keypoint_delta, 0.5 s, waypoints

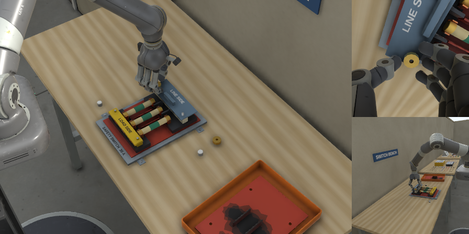R -118 1339 1337, 0 100 0, -56 1 -83, 37, tips 0 -28 175, 30 22 177, 0 32 179, -30 22 177. Base. Camera 2293, -3 75 66, 100 4 0

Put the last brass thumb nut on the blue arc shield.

R501481499501501504497501496t500495500i500507502m500499499r500508501 B500500500
